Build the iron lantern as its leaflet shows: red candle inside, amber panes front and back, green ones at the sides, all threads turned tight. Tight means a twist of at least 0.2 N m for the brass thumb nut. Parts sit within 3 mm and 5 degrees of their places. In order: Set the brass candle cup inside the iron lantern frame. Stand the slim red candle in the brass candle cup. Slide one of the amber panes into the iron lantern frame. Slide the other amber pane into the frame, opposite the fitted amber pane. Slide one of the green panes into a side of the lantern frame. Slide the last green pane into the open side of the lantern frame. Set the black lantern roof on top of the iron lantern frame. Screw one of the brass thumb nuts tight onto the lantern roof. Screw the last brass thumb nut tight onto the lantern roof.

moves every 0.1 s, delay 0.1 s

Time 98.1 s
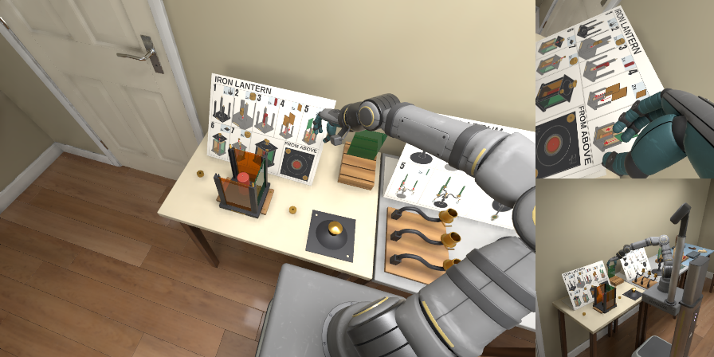C556 R541629373494599510459489590022t512522604i520557605m505556605e584563276 E516556

R553509524500524499500
R553510524500524499500
R553511524500524499500
R552512524500524499500
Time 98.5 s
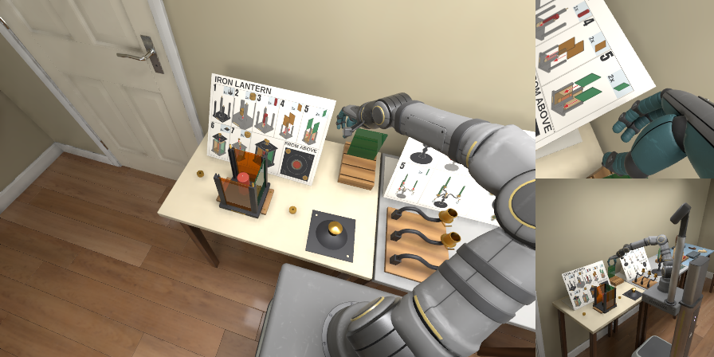C556 R557631380497599510481490598022t512522604i520557605m505556605e580561278 E516556

R552512524501524499500
R552513523500524499500
R551514522500524499500e494514523
R544513519500521499500e496515521
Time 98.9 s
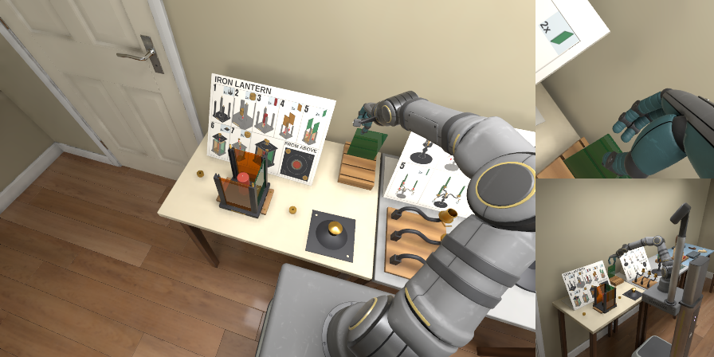C556 R574635388501599510508490599022t512522604i520557605m505556605e576563284 E516556

R535511516500516499500e497514517
R521507510500510499500
hold
hold
